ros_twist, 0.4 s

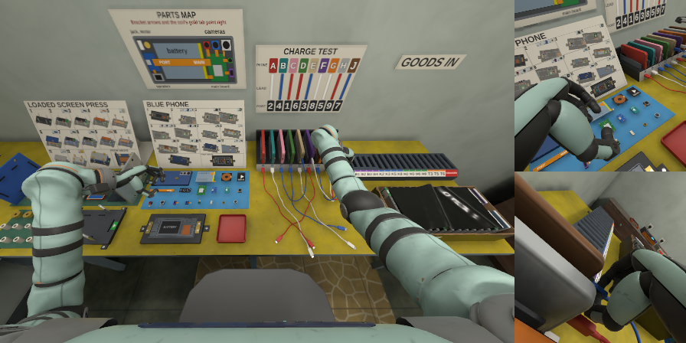R 580 -367 883, 2 -19 -98, -7 -98 19, 0, tips 15 29 91, 16 45 92, 6 37 58. L 378 284 1012, -8 -57 -82, -99 15 0, 14, tips 14 -21 91, 14 -58 91, 6 -37 62. Base. Head 0 49. Camera 98 1 1443, 62 0 -79, 0 -100 0

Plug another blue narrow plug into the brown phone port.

right_twist: {linear: {x: 0.007, y: 0.000, z: 0.002}, angular: {x: 0.00, y: -0.02, z: -0.04}}
right_gripper: {position: 0.000}
right_thumb: {thumb_x: 0.007, thumb_y: 0.054, thumb_z: -0.042}
right_index: {index_x: 0.013, index_y: -0.046, index_z: -0.046}
right_middle: {middle_x: 0.000, middle_y: 0.000, middle_z: -0.007}
left_twist: {linear: {x: 0.000, y: 0.000, z: 0.000}, angular: {x: 0.00, y: 0.00, z: 0.00}}
left_gripper: {position: 0.015}
left_thumb: {thumb_x: 0.000, thumb_y: 0.000, thumb_z: 0.000}
left_index: {index_x: 0.000, index_y: 0.000, index_z: 0.000}
left_middle: {middle_x: 0.000, middle_y: 0.000, middle_z: 0.000}
cmd_vel: {linear: {x: 0.000, y: 0.000}, angular: {z: 0.000}}
head: {pan: 0.00, tilt: 0.00}
